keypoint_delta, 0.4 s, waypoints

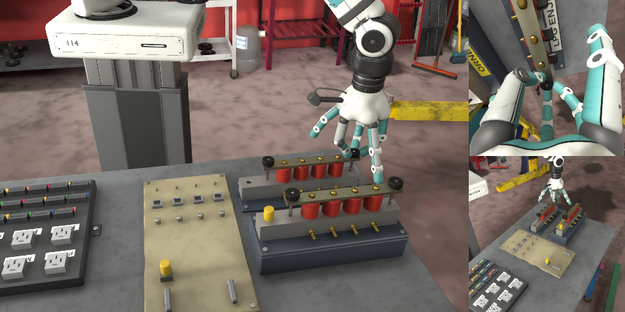R 257 517 752, 0 100 0, 85 0 52, 19, tips 0 -16 145, 93 -30 144, 11 14 146, -10 15 146, -99 -32 140. Camera 1477, 0 58 82, 100 -1 0

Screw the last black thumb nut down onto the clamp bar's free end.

R500499499511500527490500472t500529479i497501501m481478481r516474480l500499500
